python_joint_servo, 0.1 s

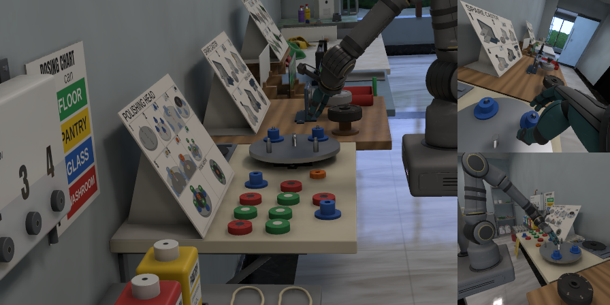R joints -34 0 -22 135 121 -55 -16, 408 -69 113, 47 -10 -88, -22 -98 0, 45, tips 12 11 104, 18 69 105, 3 70 105. Torso joints 535. Base. Camera 309 1897 581, 16 -95 -27, -99 -15 -6
arm.servo_j([-0.589, 0.002, -0.391, 2.352, 2.115, -0.963, -0.285])
arm.gripper.move(0.045)
arm.move_thumb(0.012, 0.011, 0.104)
arm.move_index(0.018, 0.069, 0.105)
arm.move_middle(0.003, 0.070, 0.105)
torso.move(0.535)
base.move(0.000, 0.000, 0.000)

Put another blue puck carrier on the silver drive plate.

arm.servo_j([-0.658, 0.019, -0.312, 2.313, 2.105, -0.960, -0.283])
arm.gripper.move(0.065)
arm.move_thumb(0.012, 0.001, 0.104)
arm.move_index(0.018, 0.078, 0.105)
arm.move_middle(0.004, 0.078, 0.105)
base.move(0.000, 0.000, -0.001)
